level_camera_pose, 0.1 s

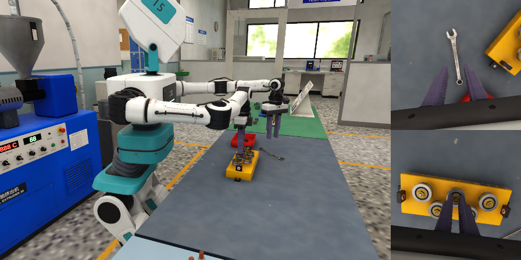R 206 419 1101, 0 100 0, 33 0 94, 12. L 392 395 1248, 0 100 0, -91 0 -42, 34. Base. Camera 497, 0 28 96, 100 0 0
R551605525500600500533500594012 L598599562500600500409500458034 B500500500

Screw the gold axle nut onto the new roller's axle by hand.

R551605525500600499573500568000
